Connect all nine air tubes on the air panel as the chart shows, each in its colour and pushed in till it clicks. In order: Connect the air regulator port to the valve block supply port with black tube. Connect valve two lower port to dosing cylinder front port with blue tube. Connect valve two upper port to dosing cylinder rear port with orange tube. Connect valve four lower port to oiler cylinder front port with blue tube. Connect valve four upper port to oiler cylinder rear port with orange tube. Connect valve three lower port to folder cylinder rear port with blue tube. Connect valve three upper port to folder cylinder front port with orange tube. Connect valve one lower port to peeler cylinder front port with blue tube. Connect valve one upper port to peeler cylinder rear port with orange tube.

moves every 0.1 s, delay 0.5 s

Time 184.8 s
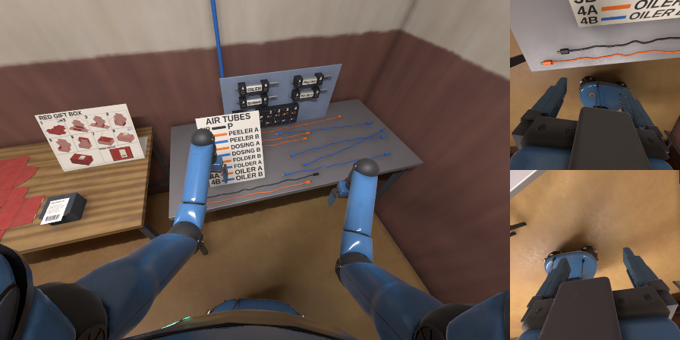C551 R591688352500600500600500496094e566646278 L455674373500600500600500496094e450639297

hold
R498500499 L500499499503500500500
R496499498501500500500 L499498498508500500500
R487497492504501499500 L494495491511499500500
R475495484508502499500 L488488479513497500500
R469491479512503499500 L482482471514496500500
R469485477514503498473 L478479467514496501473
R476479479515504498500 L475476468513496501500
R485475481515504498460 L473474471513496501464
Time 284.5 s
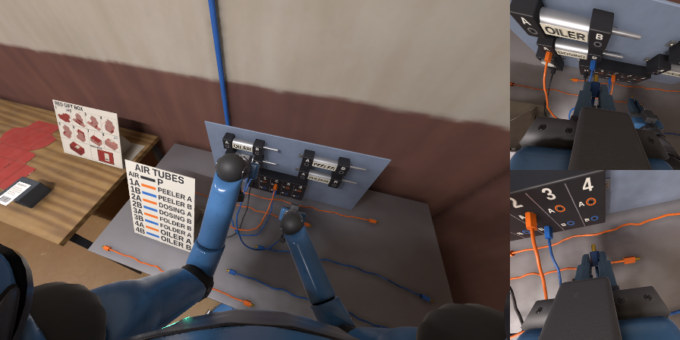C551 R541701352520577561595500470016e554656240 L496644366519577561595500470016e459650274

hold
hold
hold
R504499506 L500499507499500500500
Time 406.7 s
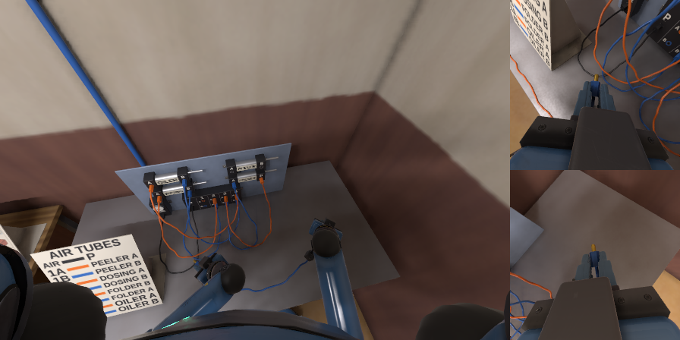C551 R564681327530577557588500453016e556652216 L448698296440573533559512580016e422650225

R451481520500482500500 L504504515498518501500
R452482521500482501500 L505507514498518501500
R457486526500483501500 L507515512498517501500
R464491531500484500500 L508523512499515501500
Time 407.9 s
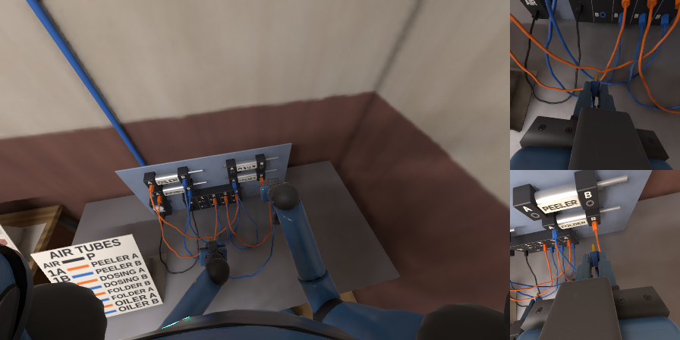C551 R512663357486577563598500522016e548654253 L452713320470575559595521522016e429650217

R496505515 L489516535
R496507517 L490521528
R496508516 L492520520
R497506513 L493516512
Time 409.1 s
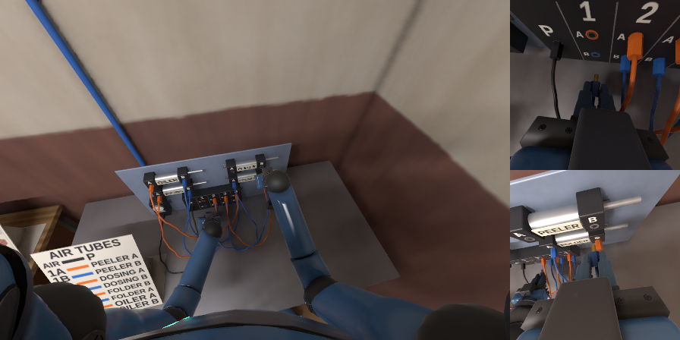C551 R508668371486577563598500522016e544651265 L441728356470575559595521521016e446656247

R501499517500498500500 L492498516
R500500516 L493499515
R500500513 L495499512
R499499509 L497499510
R498498507 L498499508
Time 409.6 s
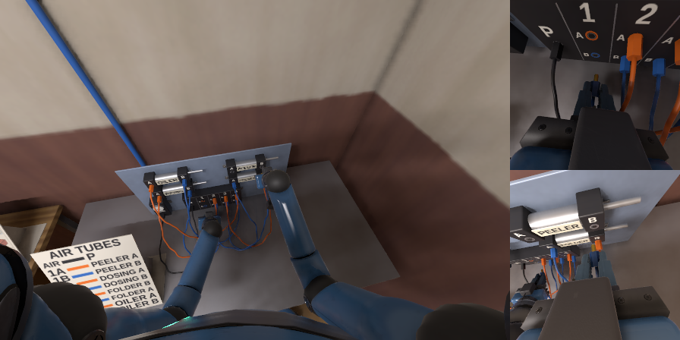C551 R508668373486577563598500522016e543651266 L441727357470575559595521521016e446656249

R498499507 L498498508
R498500506 L499500506500500499500
hold
hold
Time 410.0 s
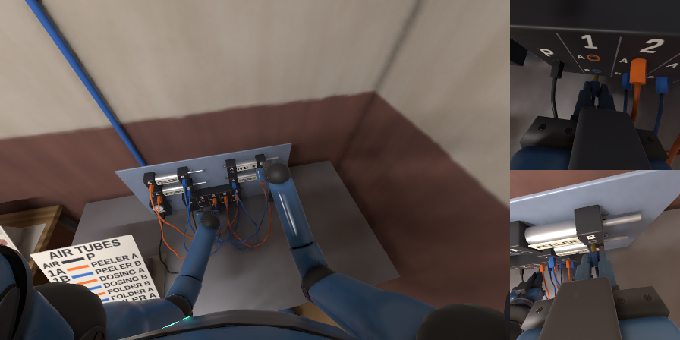C551 R508668379485577562597500523016e542649272 L438727363470575559595521521016e447655254

R498500507 L499500507
R498500509 L498501509501501500500
R497501510502499501500 L498501510502501501500
R497502513504500501500 L497502513503501501500
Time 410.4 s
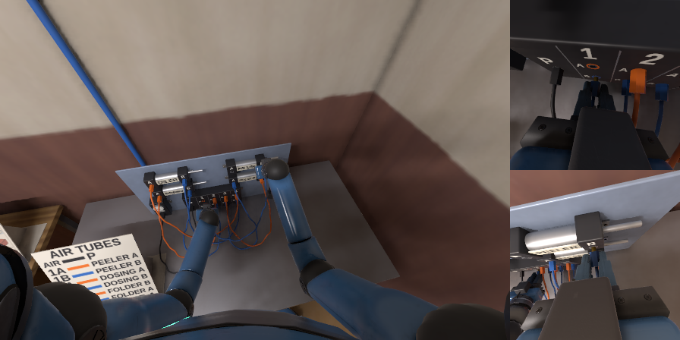C551 R507668382485577562597500523016e541648275 L437727367470575559595521521016e447655258

R496502514 L497503515
R496502515503500500500 L496503515502500500500
L497503512502500500500
hold
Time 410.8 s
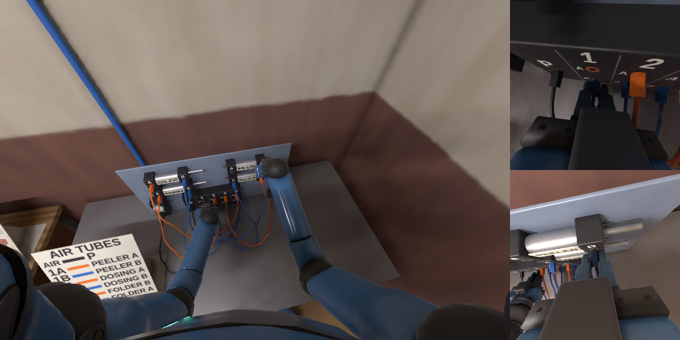C551 R507668384485577562597500523016e541648277 L436727368471575559596521521016e447655259

R497502513
hold
R497502512 L497502512
R498501507500500500500 L498501508500500500500
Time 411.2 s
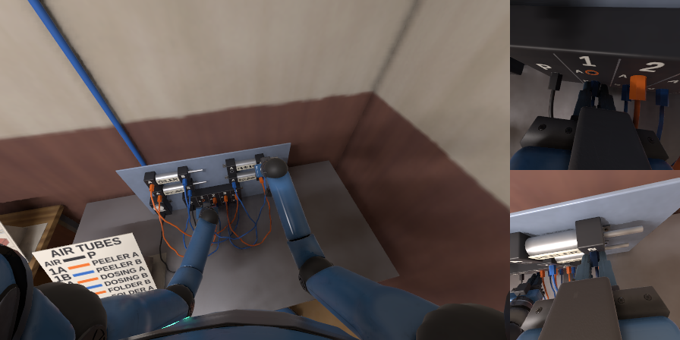C551 R506668386485576564597500523016e540647278 L436727371470574560595521521016e447655262

R499499502498500500500 L500500503498500499500
R500499500 L500499500
R500500499 L500500499
hold
hold
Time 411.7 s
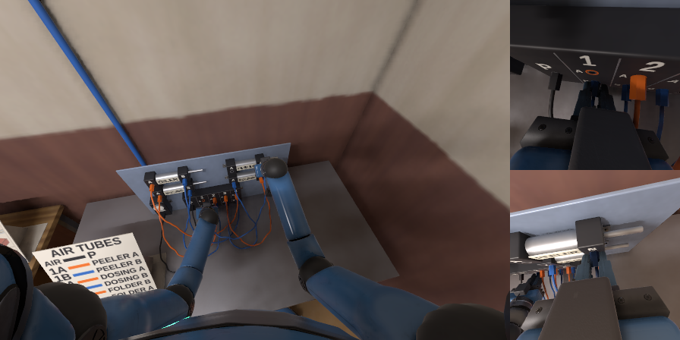C551 R507668386485576564597500523016e540647278 L436727371470574560595521521016e447655262

hold
R500499499 L501500499
R500500497 L501500498
hold
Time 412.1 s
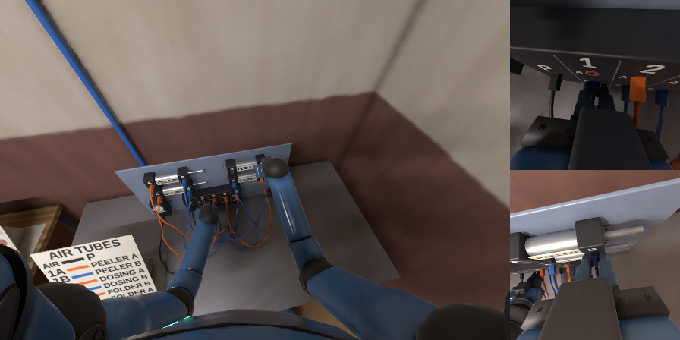C551 R507668383485577562597500523016e541648275 L437727368471575559596520521016e447655258

L501500497
hold
hold
R500500497499499500511 L501500497499500500511
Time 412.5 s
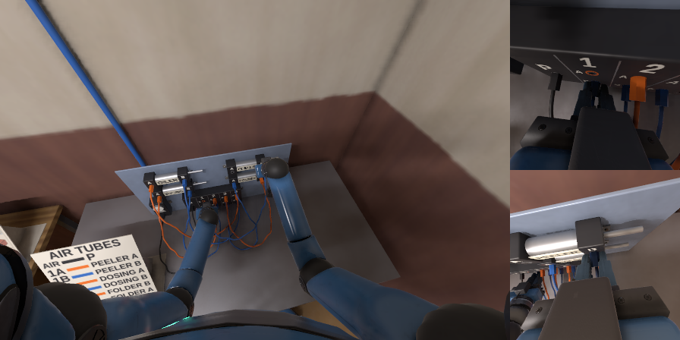C551 R507668383485577563597500523016e541648275 L436727368471575559596520521016e447655258

hold
hold
hold
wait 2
R501497496 L502497497
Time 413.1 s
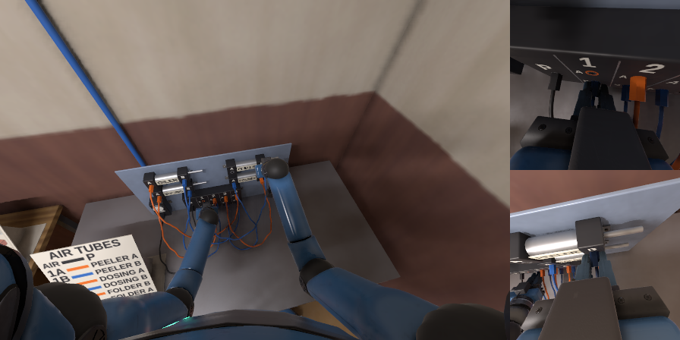C551 R507668383485577563597500524019e541648274 L436727368471575559596521521016e447655258

R503493489 L505490489
R504489480 L508483479
R506486474 L511479471
R506488473 L512481464
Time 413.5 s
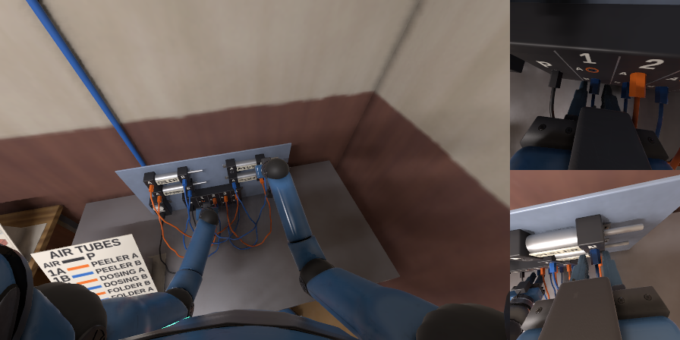C551 R507668383485577562597500524027e541648275 L437727367471575559596521521027e447655258

R505493477 L513487460
R505497482 L513492458
R504500484 L513494457
R504501484 L513495456
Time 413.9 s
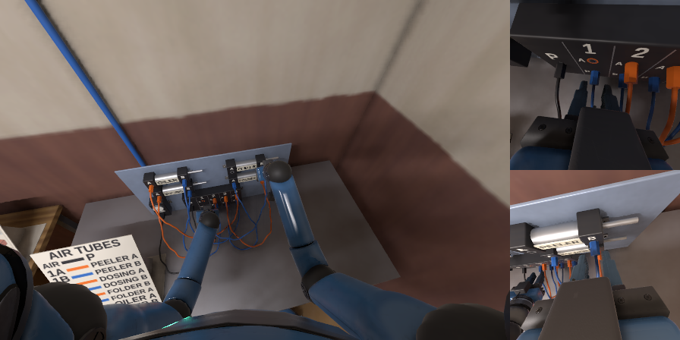C551 R509664376485577562597500524027e542649271 L439722360471576559596521521027e447655251

R504500483 L513495456
R504500482 L513494456
R504500482 L513493455
R505505478500502500500 L511487460
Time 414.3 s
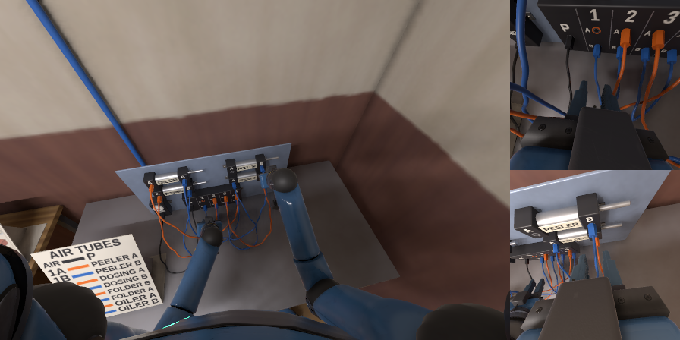C551 R511662367485577562597500524027e545652264 L445716343471575559596521521027e443655235

R506513471499506500500 L507476468500499499500
R506518465498510500500 L499467477500496498500
R506519463497513500500 L489461487500492497500
R506518464497516501503 L482460493499489496503
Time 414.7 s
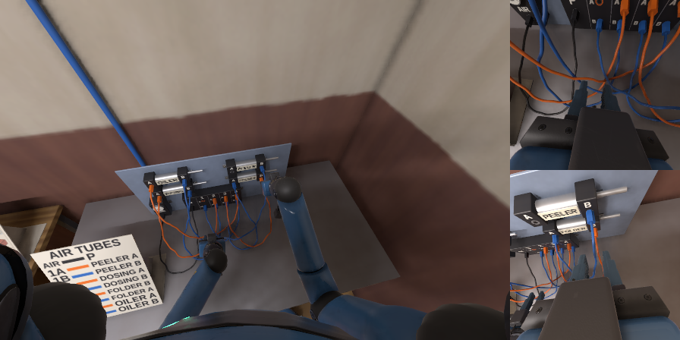C551 R513662359485577562597500524027e547654258 L451713323471575559596521521027e434652220

R506515466497517501500 L478463494499488494500
R506512469496517500504 L476469494499487494504
R505510472496517500500 L474475495499486494500
R503508475496517501500 L474480495499487494500
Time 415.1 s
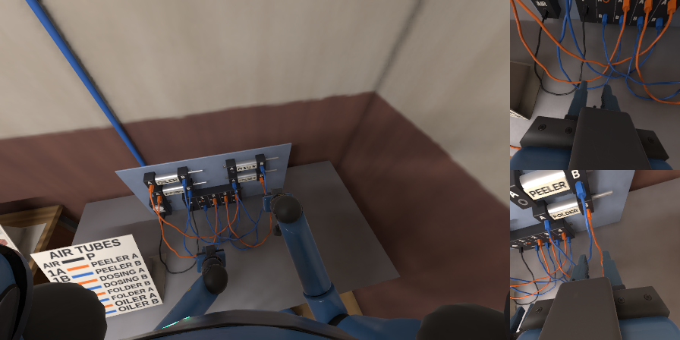C551 R516668345492578562599500513027e551655246 L452701310470576558595519525027e422647214

R503506476496517501500 L474484495499487495500
R502505477497517500500 L473488495499487495500
R501504478497517500500 L473490495499488495500
R501503481496515501500 L475493495499489495500
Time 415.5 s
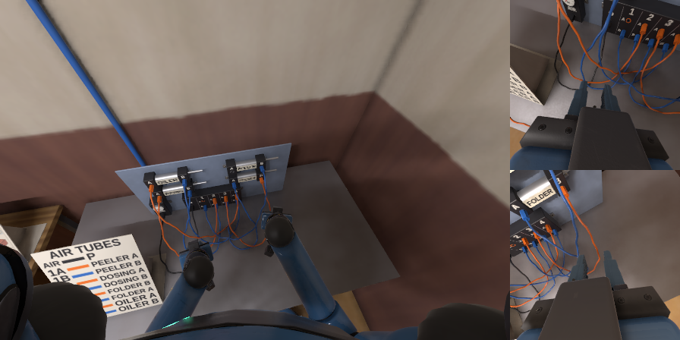C551 R518674331507581558599501487031e556656236 L442686308467580551590511542031e426645207

R501502484496513501500 L478495496500491496500
R500501489498510500500 L485497497500494498500
L493499499500497499500
R500500499499501500500
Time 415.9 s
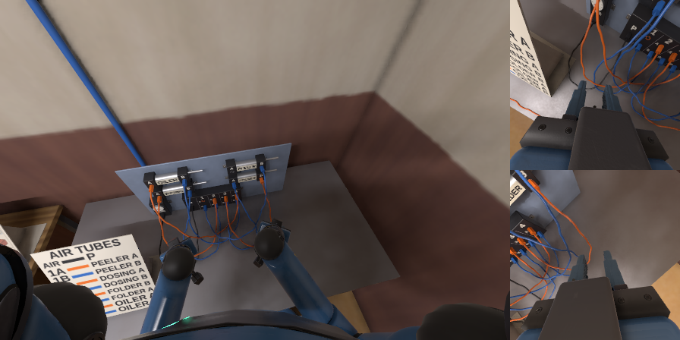C551 R519677320521583551592501461031e558655235 L431679305465584543581504559031e438645202

hold
hold
hold
hold
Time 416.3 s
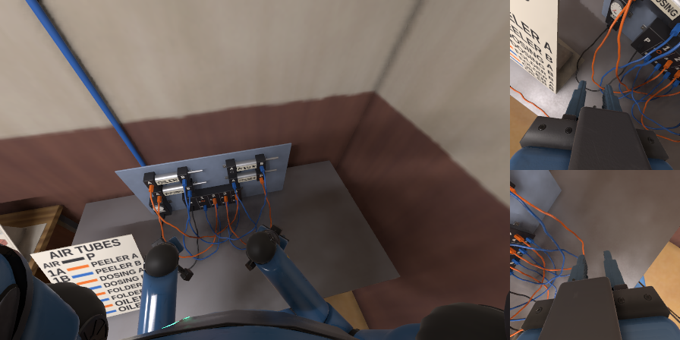C551 R519677314528585544584500445031e557656237 L423678303465586538573500568031e449646203

R499500501 L500500501
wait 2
L500499500
hold
B500500501
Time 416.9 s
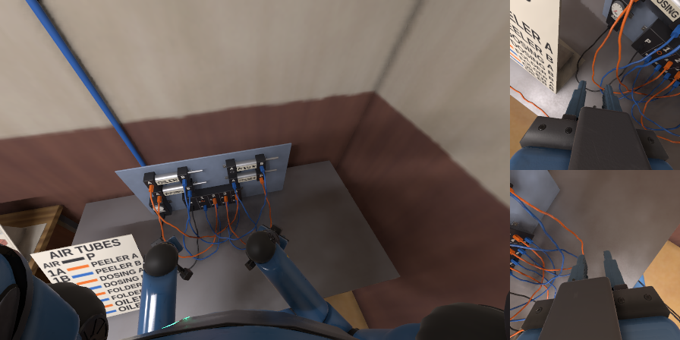C551 R519677314529586543584500445031e556656237 L422678303465586538573500568031e449646204

L500500500 B497501508
B492503520
B486504534
B480505547
B476506558
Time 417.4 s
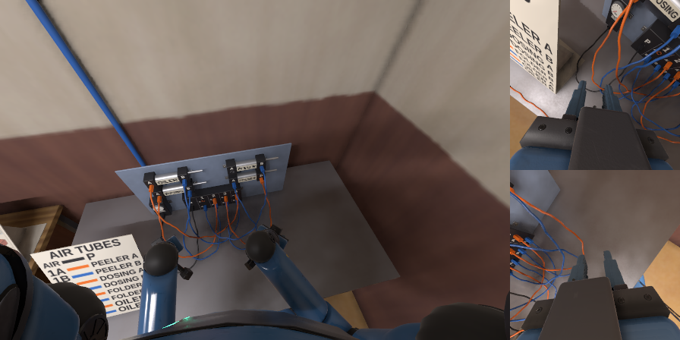C551 R519677314528586543584500445031e556656237 L422678304465586538573500568031e449646204

B473507565
R500499499 B472506569
B471506571
B472506570
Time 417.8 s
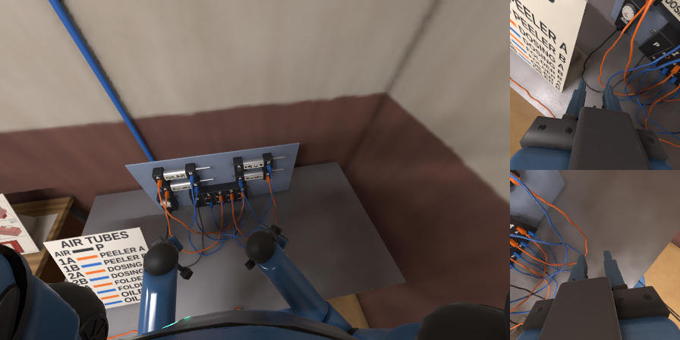C552 R519678314528586543584500445031e556656236 L422678303465586538573500568031e448646203

B474506565
B477506557
B481505546
B487504534
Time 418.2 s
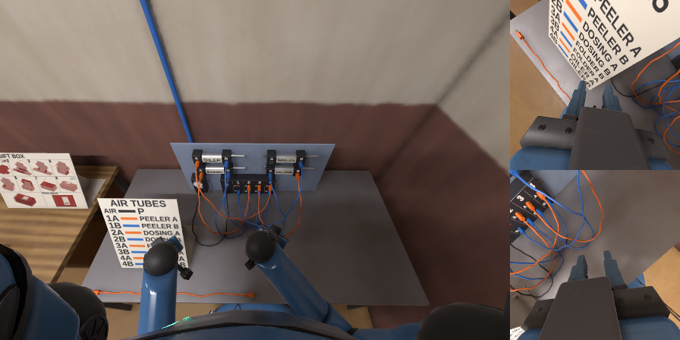C551 R520677314529586543584500445031e557656238 L423678304465586538573500568031e450646204

B493502519
hold
hold
hold
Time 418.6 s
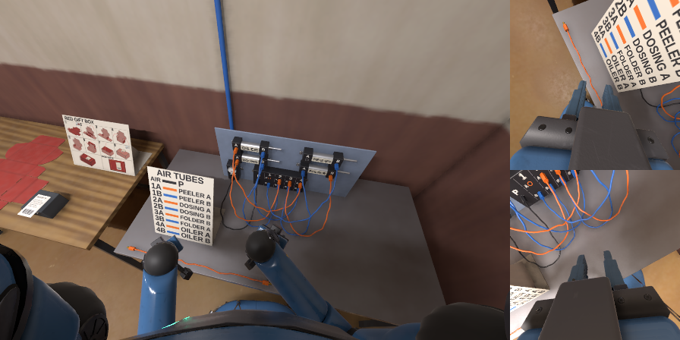C551 R519677315529586543584500445031e556656238 L422678304465586538573500568031e449646204

hold
hold
R500504497500506500500 L493500507500497500500
R501510497500512500500 L487501518500494499500
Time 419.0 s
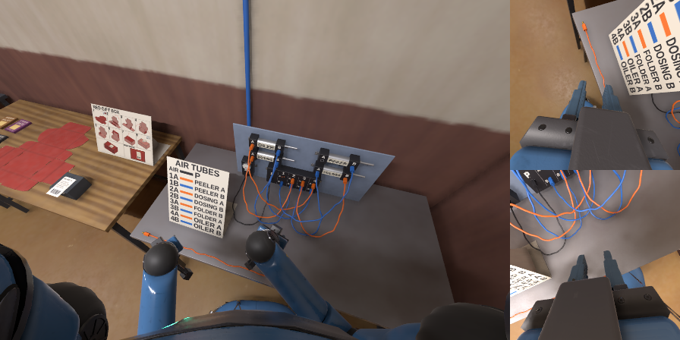C551 R520677315529586543584500445031e557656238 L423678304465586538573499568031e450646205

R502514497500515501500 L485503527499493499500
R503516497500516501500 L483505530499493500500
R502517496500517502500 L479507526500492500500
R501518493501518503500 L476508519500491499500
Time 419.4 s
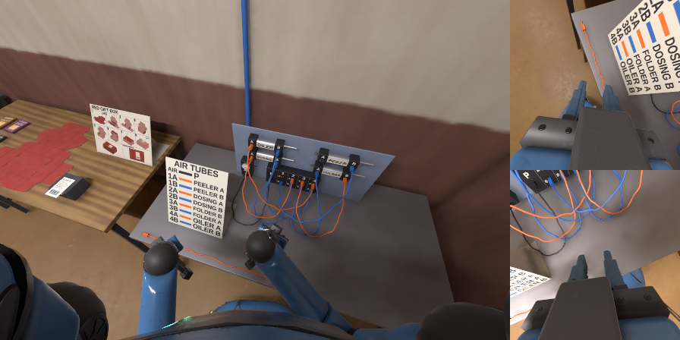C551 R519677314528586543584500445031e556656237 L422678304465586538573500568031e449646204

R500519491502518503500 L475510517500492499500
R500520490502517503500 L474513517500492500500
R500521490501517504500 L472516518499492500500
R500522490501518504500 L470518519499493499500
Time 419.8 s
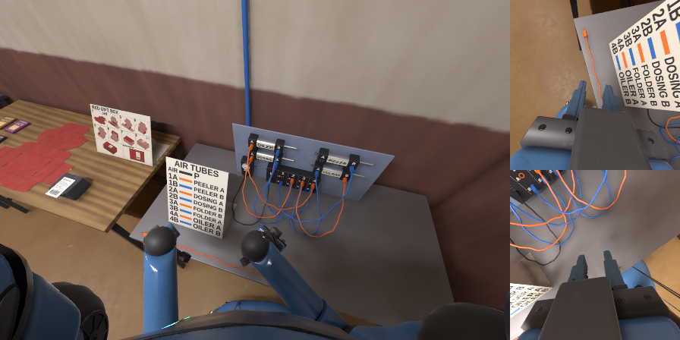C551 R520682313535586537572501431031e554656239 L417679313463586534567500574031e450652219

R500522489500518503500 L469520518500493499500
R499522488499517503500 L469523515500493500500
R499522487499518502500 L470525512500494500500
R498523486499518502500 L471526511500494500500
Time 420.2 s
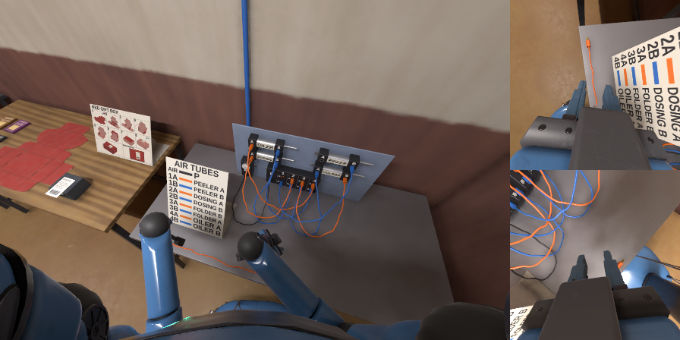C551 R520692309541587528548505412031e554656240 L405684323459587528556499583031e449655232

R497523486498518501500 L474527510500494500500
R496522487497518501500 L476529509500495500500
R495522488497518500500 L478530508500495500500
R494523487497518499500 L481531507500495500500
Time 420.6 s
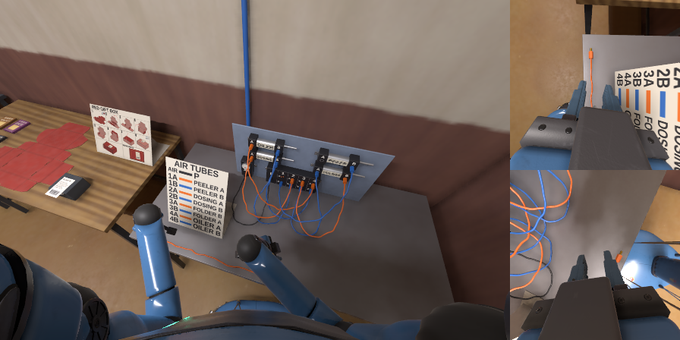C551 R520700305543589518525507403031e553656240 L392692329458588523547499588031e446656244

R493522487497517498500 L483533505500496500500
R493522487497516498500 L485533504500497500500
R493519490498513500500 L489528503500497499500
R494514493499510501500 L493521501
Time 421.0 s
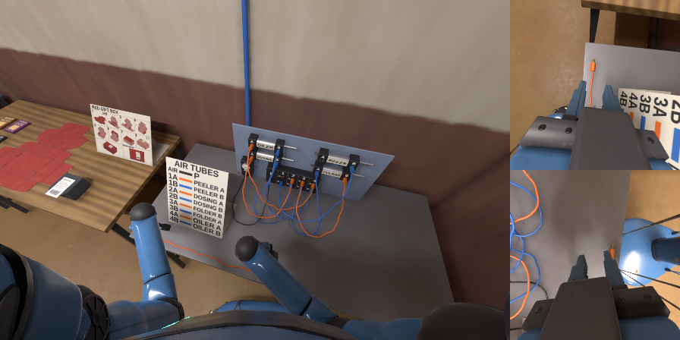C551 R519712298544590501494505400031e551656243 L378706335456588518538500593031e441655254

R496507496 L497512500
L499503500
R501500499500500500500 L500499500
hold
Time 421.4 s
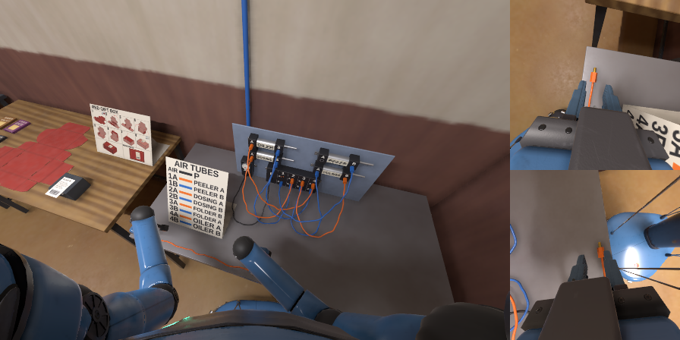C551 R516722293545588485467501405031e546655247 L370720338455588515532500595031e436654261

hold
hold
R502507501498497495500 L498508501502499506500
R505516500497495490500 L495516502503499511500
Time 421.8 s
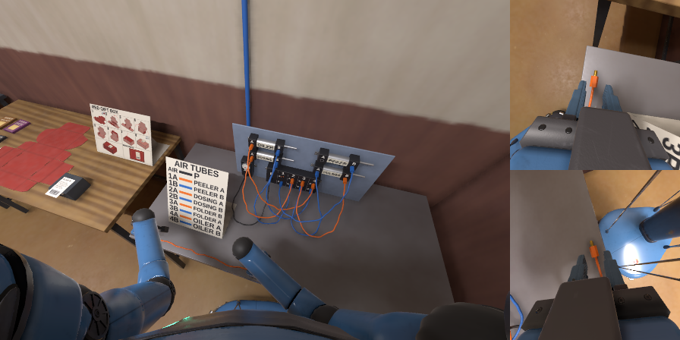C551 R515726291543588481459500409031e545655248 L368727338456588514530500595031e434653264

R505519500496494489500 L495520502504500512500
R505519501496494490500 L495519503504500511500
R504516501497495493500 L497517501502500507500
R503514500 L499514501501501504500
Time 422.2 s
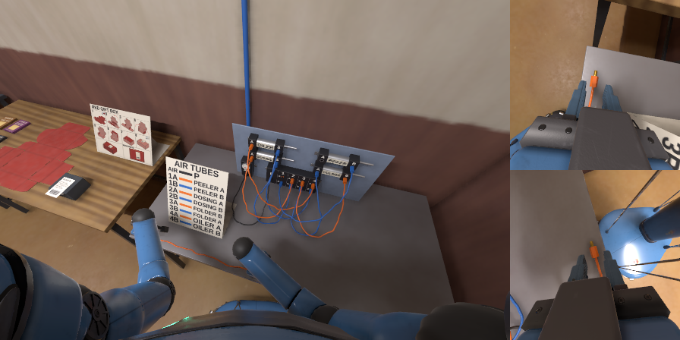C551 R515727291544588480459500409031e545655248 L368727338454588515530500595031e434653264

R501513499500499499500 L499513501
R501511499 L499511500
R501506500 L499506499
L500502500
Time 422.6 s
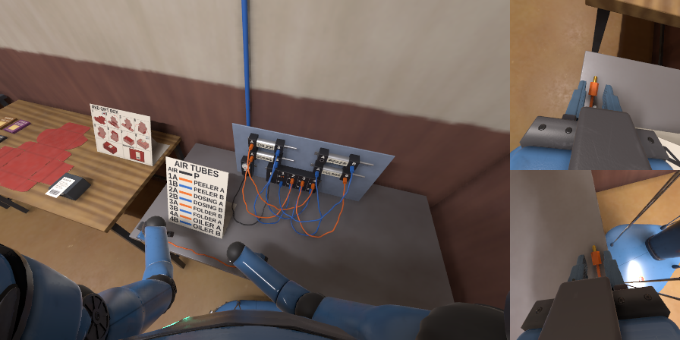C551 R517735291559578480468500405031e536653255 L365735339440578518529500596031e435653266

hold
R500500499500500500469 L500500500500500500469
L500500499
hold
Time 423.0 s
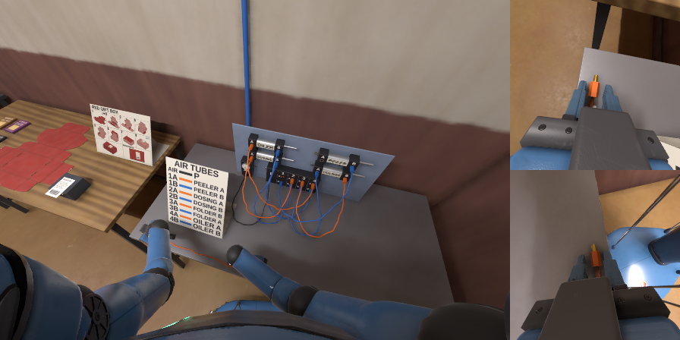C551 R518741291562576480470500405031e532651259 L365741340438576519530500595031e432651270

hold
hold
hold
R500500500
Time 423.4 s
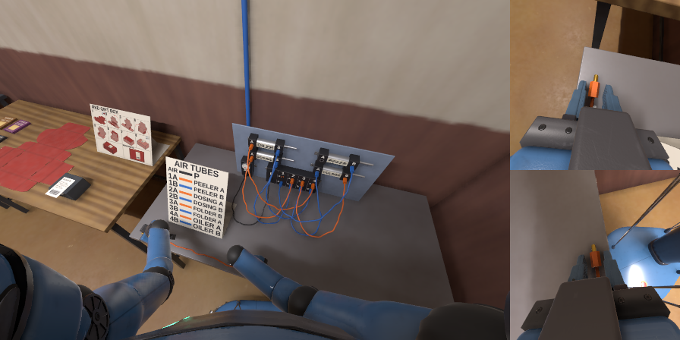C551 R518741291561576481470500405031e532651259 L365741340438576519530500595031e432651270

hold
hold
R500489501 L500489500
R500477501500499501500 L501476500
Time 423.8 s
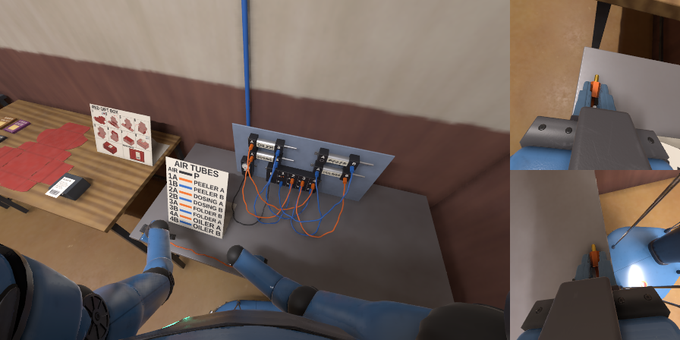C551 R518741291561577481470500405016e532651259 L365741340438576519530500595016e432651270

R502469503500496501500 L504467501500502501500
R504466506501493500500 L508463500500505502500
R503469512503489502500 L510466501499507502500
R502473517504486505500 L511471502499507502500
R503475519504484504500 L512472502499508502500
R503474520504482502500 L514471502499510502500
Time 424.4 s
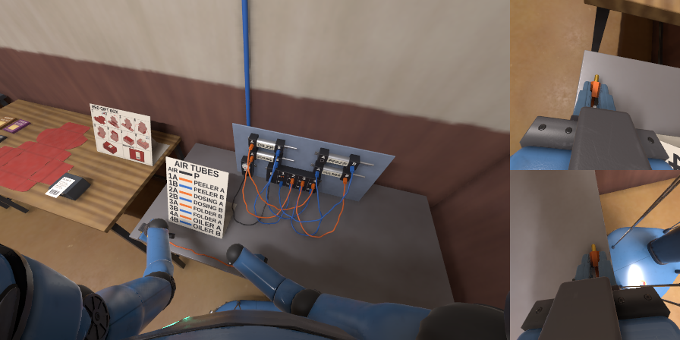C551 R518736291561577481470500405016e535652256 L365736339439577519530500595016e435652266

R503473520503482501500 L516470502498510502500
R504472518503482500500 L517469501498510502500
R505470517502482498500 L521470501499511502500
R505469516501482497500 L525471500498512503500
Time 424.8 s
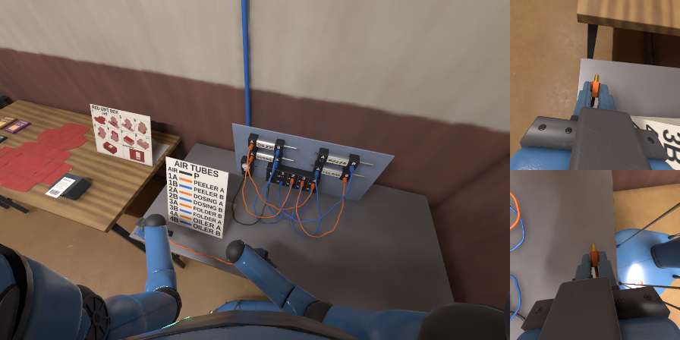C551 R519724295560580491482502402016e542655250 L368723340439575523537502593016e439655258

R506468514501483496500 L529472499498513503500
R507467512501483496500 L533473498498514503500
R507466512500483495500 L539475497498515503500
R508465513498484495500 L544476496498516503500
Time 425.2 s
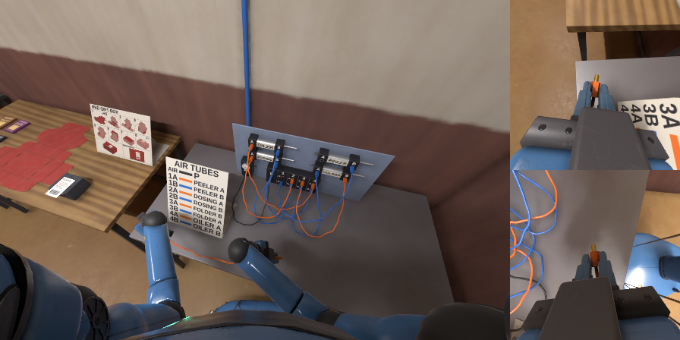C551 R520711305556582513512507401016e548655245 L376708341441574532552505585016e444656249

R507465515497485496500 L548479494498517504500
R506467517498485496500 L549482494498516504500
R504470518499484497500 L550486494498516503500
R504472518499484499500 L551488493497515502500
